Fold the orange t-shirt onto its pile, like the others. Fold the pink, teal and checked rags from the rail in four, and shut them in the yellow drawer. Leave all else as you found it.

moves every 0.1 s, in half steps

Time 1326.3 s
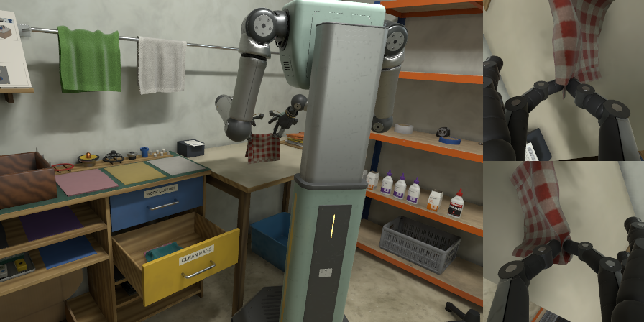C517 R550585656464577553495442581000t500489644i523578645m500507645r477577645e653550588 L519587653531576557505558419002t500512644i523423646m500493644r477413641e503556541

hold
hold
hold
hold
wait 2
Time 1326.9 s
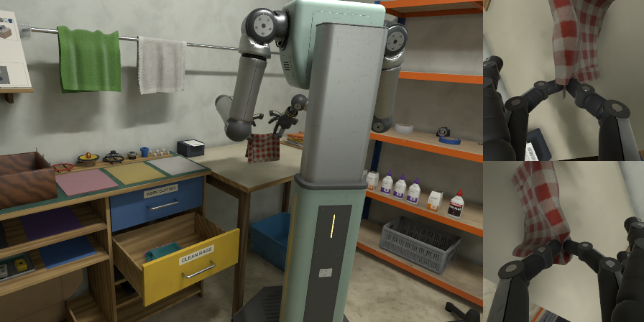C517 R550585656464577553495442581000t500489644i523578645m500507645r477577645e653550588 L519587653531576557505558419002t500512644i523423646m500493644r477413641e503556541

R507498495 L507496495
R516498493502498500500 L514496492
R522496490 L521496487
R524494488 L527494486502498500500
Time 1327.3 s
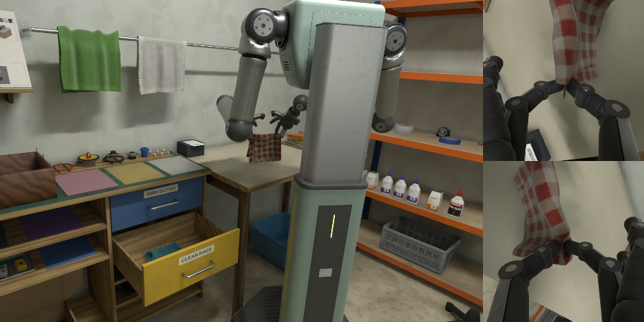C517 R553584654464577553495441581000t500489644i523578645m500507645r477577645e656549587 L521587652531576557504558419002t500512644i523423646m500493644r477413641e504557539

R526496488500498500500 L529494487
R526496488 L527496484500498498500
R526498488 L525496486
R524498488502498500500 L525496486e523500484
